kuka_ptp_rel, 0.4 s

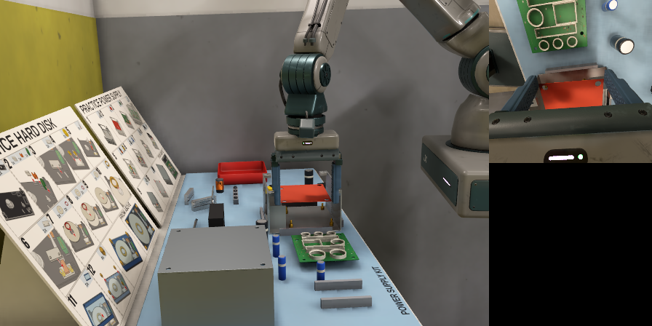R joints -1 39 38 117 -39 37 -33, 442 228 90, 0 0 -100, 99 14 0, 95. Torso joints 548. Base. Camera 422 1097 369, 15 -96 -24, -99 -14 -3

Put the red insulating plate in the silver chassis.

PTP_REL {A1 -0.21, A2 -0.58, A3 -1.20, A4 3.00, A5 -1.24, A6 -2.73, A7 1.40}
GRIP(90.4)
